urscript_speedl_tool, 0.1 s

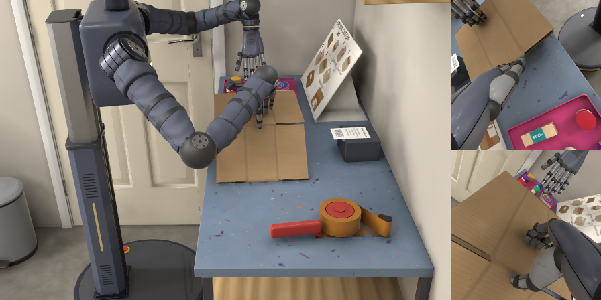R 76 745 1546, 1 99 11, -2 -11 99, 62, tips 15 9 124, 21 85 125, 4 86 125, -12 85 122, -28 87 109. L 56 706 1895, -1 93 37, -3 -37 93, 28, tips 55 -104 75, 26 -141 101, 4 -153 102, -18 -145 97, -40 -123 85. Base. Camera 889, -2 49 87, 100 4 0

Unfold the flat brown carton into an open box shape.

speedl(in_tool([0.000, -0.051, -0.063, -0.12, -0.06, 0.02]), a=5) # right
rq_move(107) # right
set_thumb([0.000, 0.000, 0.000]) # right
set_index([-0.003, -0.053, -0.008]) # right
set_middle([0.008, -0.032, -0.009]) # right
set_ring([0.000, -0.040, 0.000]) # right
set_little([0.000, -0.050, 0.000]) # right
speedl(in_tool([0.000, 0.000, 0.000, 0.00, 0.00, 0.00]), a=5) # left
rq_move(180) # left
set_thumb([0.000, 0.000, 0.000]) # left
set_index([0.000, 0.000, 0.000]) # left
set_middle([0.000, 0.000, 0.000]) # left
set_ring([0.000, 0.000, 0.000]) # left
set_little([0.000, 0.000, 0.000]) # left
set_base([0.000, 0.000, 0.01])
